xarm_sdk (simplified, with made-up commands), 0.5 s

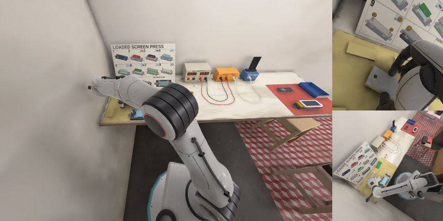R 498 537 7, 1 1 -100, 99 -14 1, 26, tips 24 34 155, 24 99 156, 9 64 90, -14 60 80, -31 59 72. Base. Camera 16 173 588, 62 11 -78, 18 -98 0
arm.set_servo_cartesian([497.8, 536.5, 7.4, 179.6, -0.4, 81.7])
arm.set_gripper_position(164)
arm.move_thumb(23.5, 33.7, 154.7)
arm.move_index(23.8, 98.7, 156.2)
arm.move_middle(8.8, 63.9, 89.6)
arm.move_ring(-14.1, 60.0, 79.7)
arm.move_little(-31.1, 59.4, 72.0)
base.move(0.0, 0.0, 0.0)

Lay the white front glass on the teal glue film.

arm.set_servo_cartesian([497.9, 536.5, 7.2, 179.7, -0.4, 81.7])
arm.set_gripper_position(201)
arm.move_thumb(23.2, 29.9, 157.0)
arm.move_index(23.7, 102.9, 159.3)
arm.move_middle(8.9, 64.0, 89.6)
arm.move_ring(-14.3, 60.3, 79.5)
arm.move_little(-30.6, 59.4, 71.8)
